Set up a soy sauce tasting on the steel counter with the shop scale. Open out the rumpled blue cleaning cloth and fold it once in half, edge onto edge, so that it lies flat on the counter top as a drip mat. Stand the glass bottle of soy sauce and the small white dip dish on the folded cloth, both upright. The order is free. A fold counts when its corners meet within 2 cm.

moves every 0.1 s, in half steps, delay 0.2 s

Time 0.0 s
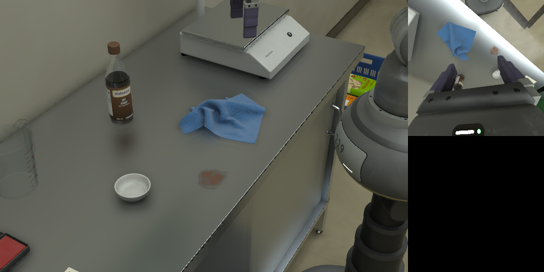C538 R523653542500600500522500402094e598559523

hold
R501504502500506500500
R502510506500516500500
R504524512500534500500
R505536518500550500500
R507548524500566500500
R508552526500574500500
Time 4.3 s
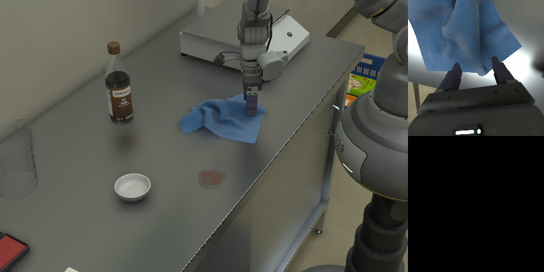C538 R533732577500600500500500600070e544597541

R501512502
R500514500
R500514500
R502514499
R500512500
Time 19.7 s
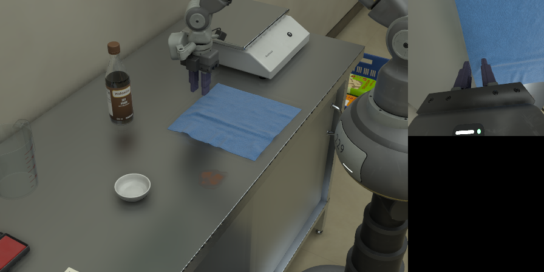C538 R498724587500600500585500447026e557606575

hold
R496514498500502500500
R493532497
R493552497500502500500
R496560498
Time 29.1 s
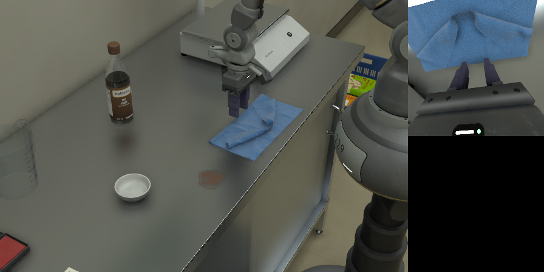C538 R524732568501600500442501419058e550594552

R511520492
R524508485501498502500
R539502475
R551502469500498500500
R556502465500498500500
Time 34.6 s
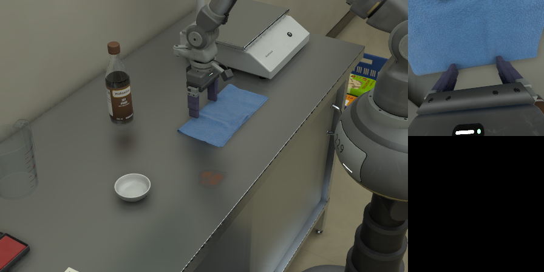C538 R500732583500600500446500416088e544607557

R500446500e520466493
R502470499e511480495
R500484500e506490498
Re502496499
R500498500
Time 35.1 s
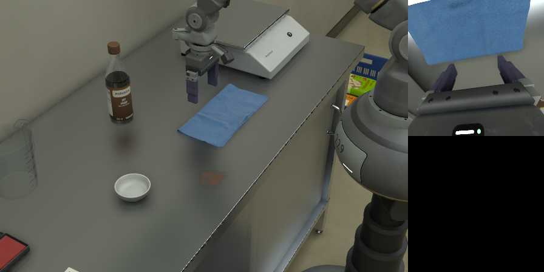C538 R500722583500600500446500416094e548599556

hold
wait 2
R495498486
R485496469
R471494442
R461494420
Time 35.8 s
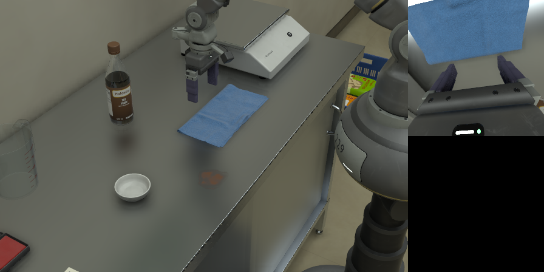C538 R500722582500600500446500416094e548599555

R452492401
R449490389
R446490386
R445490384
R445490387
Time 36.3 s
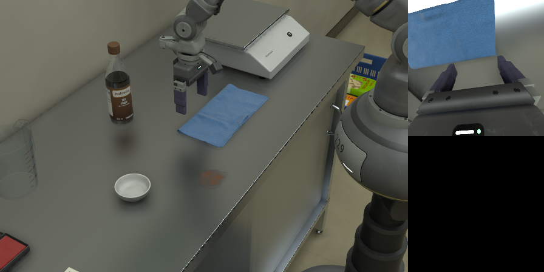C538 R490720562500600500446500416094e543599541

R444490386
R445490384
R445490384
R446490386
R445490387
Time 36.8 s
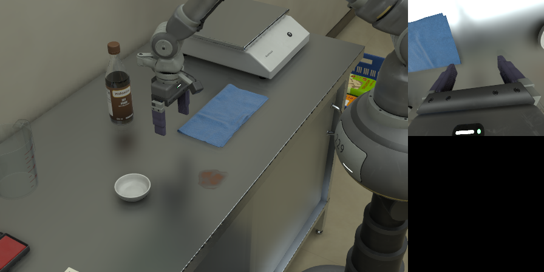C538 R477718534500600500446500416094e538602525

R444490386
R445492384
R446494386
R448500392
R456518411
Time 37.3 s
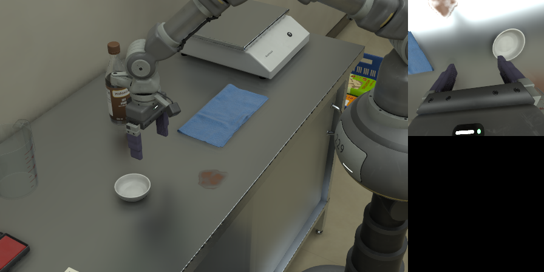C538 R465716511500600500446501416094e534610511

R467536433
R482546464
R492542486
R499528498
hold
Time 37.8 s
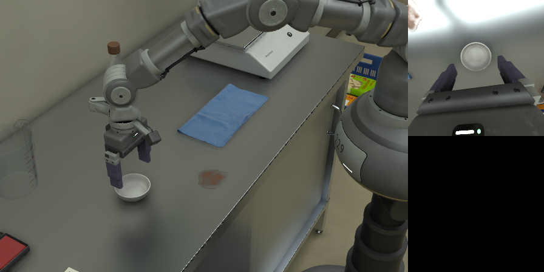C538 R457723494501600500446501416094e530623503

R500504500
hold
hold
hold
R502510506
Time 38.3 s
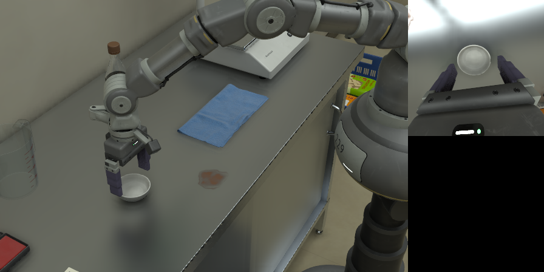C538 R457725494500600500446500416094e530624503

R501522509
R501534509
R501540504
R503540500
R503534500
R500520500
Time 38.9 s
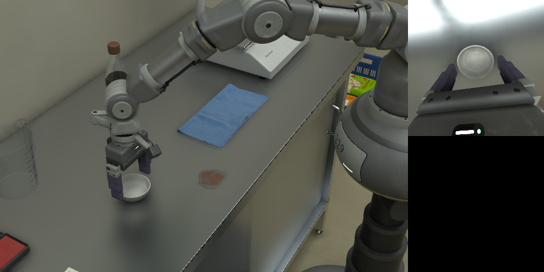C538 R457731495500600500446500416094e529628504

R500508500
hold
R503500500500500500484
hold
hold
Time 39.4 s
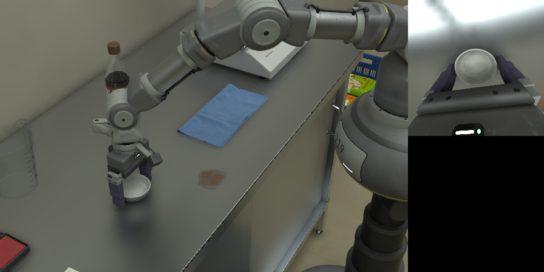C538 R458735496500600500446500416094e528630504

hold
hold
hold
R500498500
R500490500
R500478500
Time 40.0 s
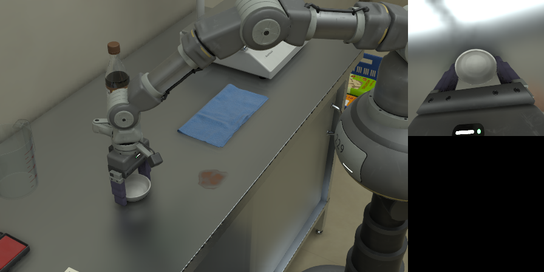C538 R458735496500600500446500416082e528630504

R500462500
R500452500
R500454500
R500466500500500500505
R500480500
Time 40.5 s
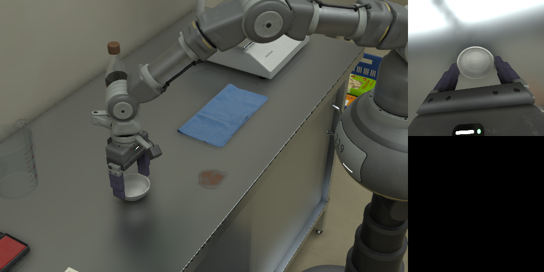C538 R458727496500600500446500416083e529625504

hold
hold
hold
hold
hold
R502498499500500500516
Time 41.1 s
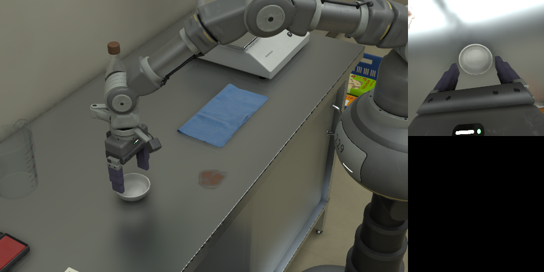C538 R458725496500600500446500416083e530623504

hold
hold
hold
R500506503
R500516503
R500530503
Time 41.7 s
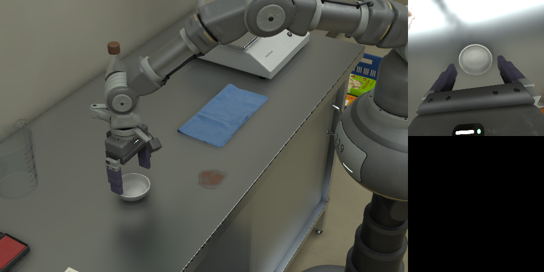C538 R458725495500600500446500416094e530623504

R498538501
R500542500
R500538500
R502528499
hold
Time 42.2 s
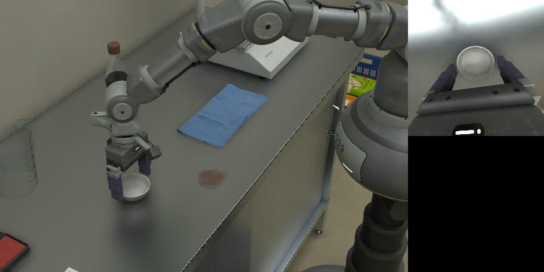C538 R457732496500600500446500416094e528629504

hold
hold
R501500502500500500482
hold
hold
